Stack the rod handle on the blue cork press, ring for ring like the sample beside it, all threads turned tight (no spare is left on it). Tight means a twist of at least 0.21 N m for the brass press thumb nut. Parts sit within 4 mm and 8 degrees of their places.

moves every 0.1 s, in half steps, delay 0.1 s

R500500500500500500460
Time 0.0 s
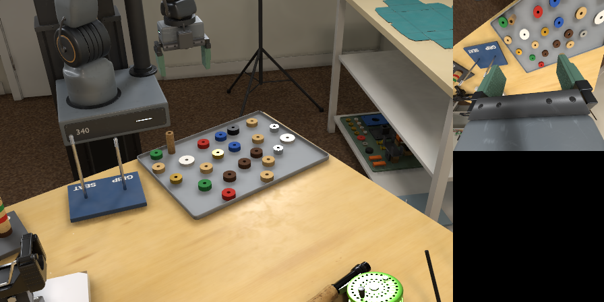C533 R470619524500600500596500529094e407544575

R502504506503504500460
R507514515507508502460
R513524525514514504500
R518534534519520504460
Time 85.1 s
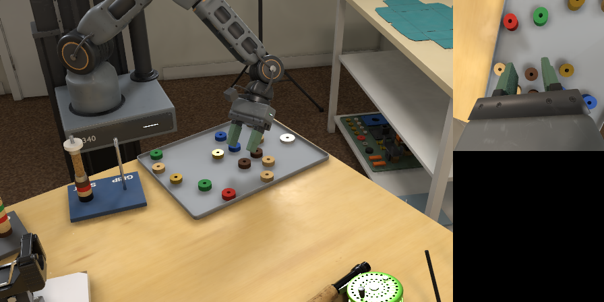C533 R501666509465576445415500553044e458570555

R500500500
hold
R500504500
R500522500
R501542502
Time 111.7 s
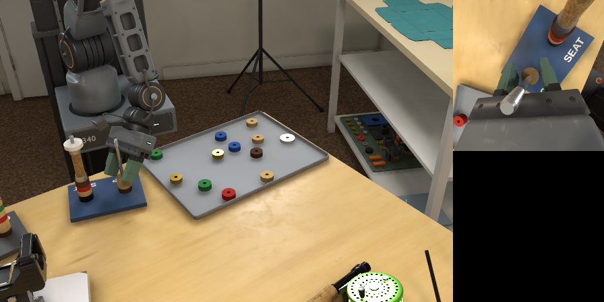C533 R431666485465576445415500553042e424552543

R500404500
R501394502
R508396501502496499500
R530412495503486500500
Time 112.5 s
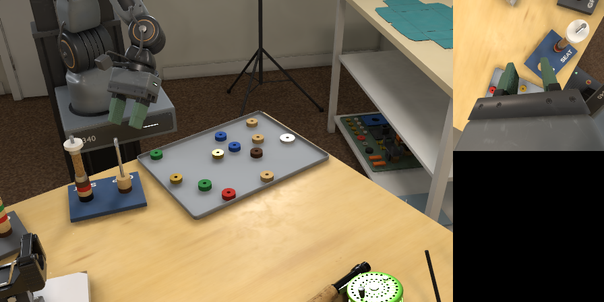C533 R442632484475576440408500539042e408543565

R588528489500462500500
R588540489499462498500
R588550489499462498500
R586558490500462500500
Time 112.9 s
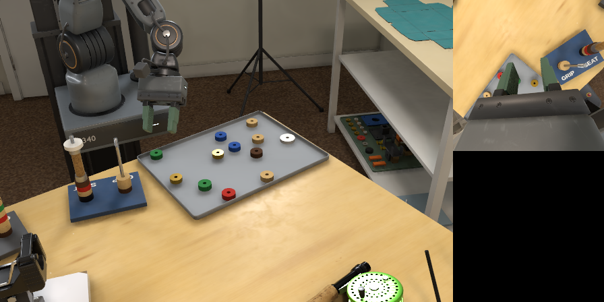C533 R461637482492576436401500512042e416545559

R587564492500462500500
R587566492500462500500
R587566492500462497500
R582566491500464497500
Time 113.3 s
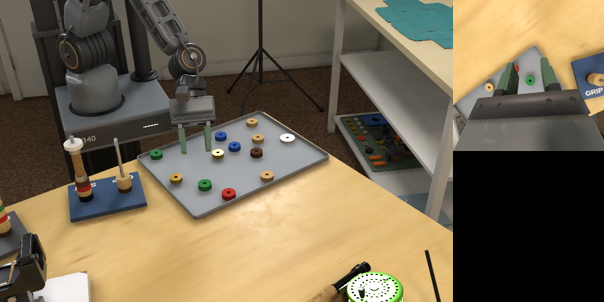C533 R479650480510576436401499484042e428551550

R570566493500468500500
R544560497500478500500
R520548499
R506526500
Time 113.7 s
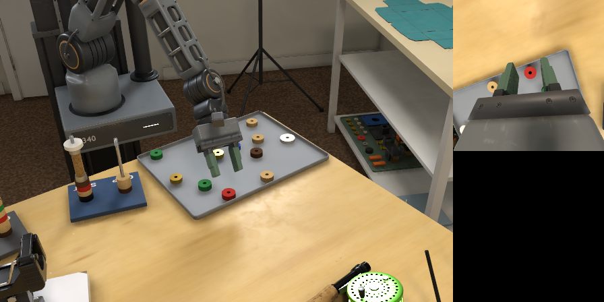C533 R494663478524576440407499462042e439560542

hold
hold
hold
R499524498500498500500
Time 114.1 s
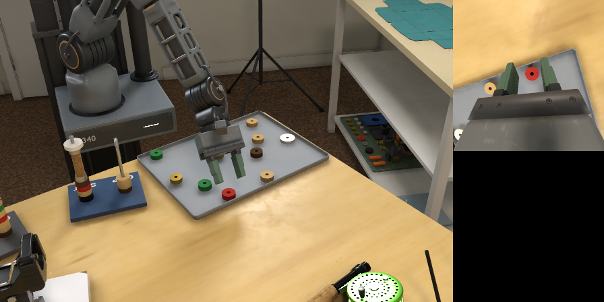C533 R495667478525576440408500462042e441561541

R497544500
R499548498
R500538500
R498522501
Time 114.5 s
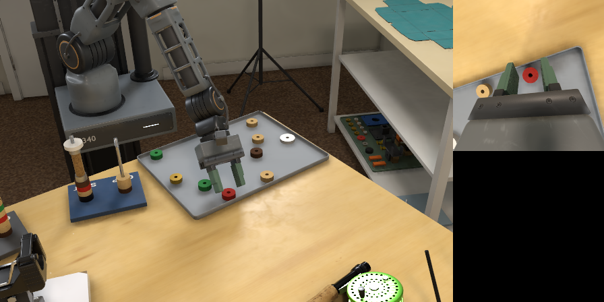C533 R494674478525576440408500461042e444565538

hold
R500500500
R500500500500500500494
hold
hold
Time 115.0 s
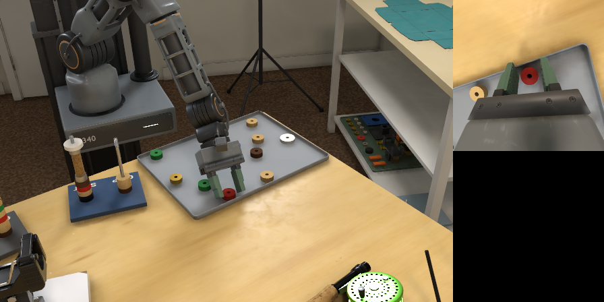C533 R494677478525576440408500461042e446567537

hold
R500500500500500500494
hold
R500500500500500500494
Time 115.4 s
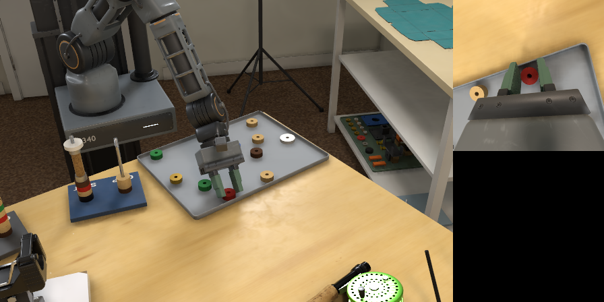C533 R494677478525576440408500461031e446567537

hold
hold
hold
R497478500500502500494
R488456502500506500500
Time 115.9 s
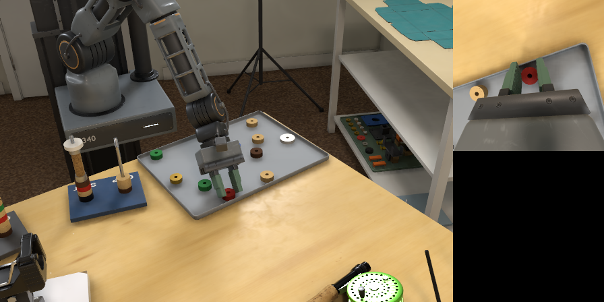C533 R494677478525576440408500461029e446567537

R464436504500516500500
R441428505500524500500
R427424507500530500500
R420426507500534500500
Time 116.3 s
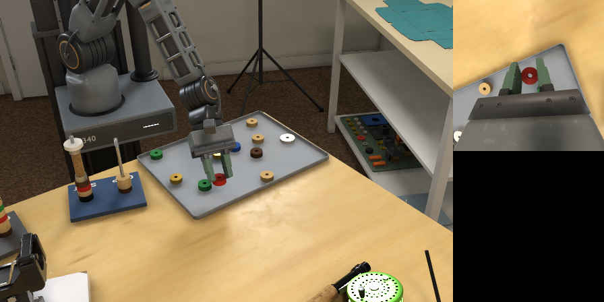C533 R487664479519576438404500471029e438558543

R417426507501538502500
R416428509501538502500
R416430509501536502500
R414434510500536500500
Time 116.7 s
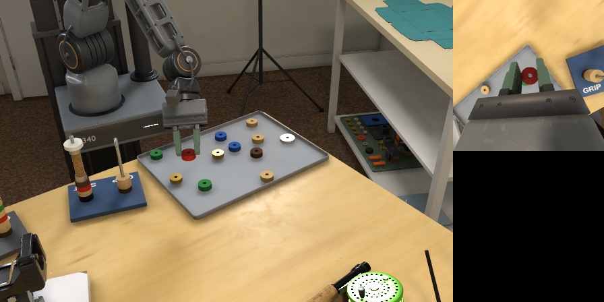C533 R470648481503576435400500496029e424549552

R414444510500538500500
R414456510501538502500
R414472510501538502500
R414484510500538500500
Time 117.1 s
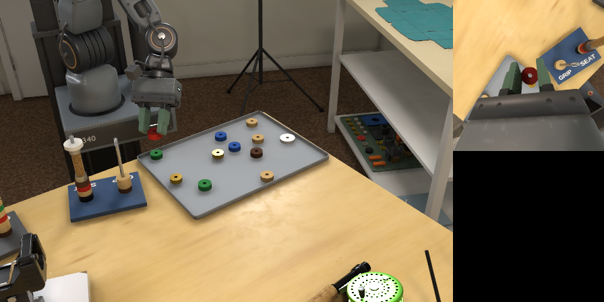C533 R452636483486576437403501523029e412544561

R418494509498538501500
R426502508500534503500
R447514505501524502500
R470524505500514500500
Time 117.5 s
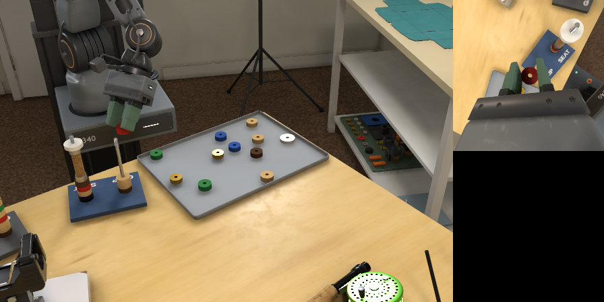C533 R435634485469576443412500548029e407543565

R488518502
R497506500
hold
hold
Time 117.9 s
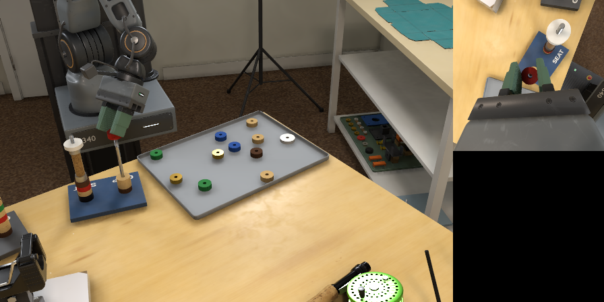C533 R431637486466576445415500553029e408543564

hold
R500504500
R500508500
R500510500
R500508500
R500510500
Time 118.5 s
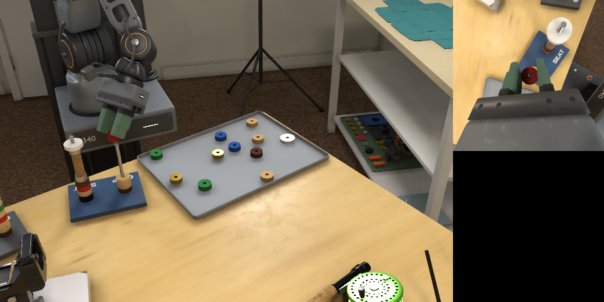C533 R431639486466576445415500553029e409544563

R500510500
hold
hold
hold
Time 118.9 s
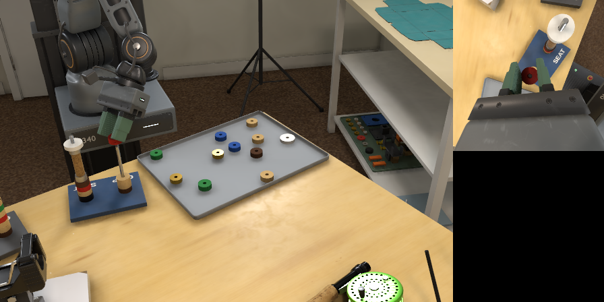C533 R431640486466576445415500553029e410544562

R500522500
R500544500
R500566497
R502576499
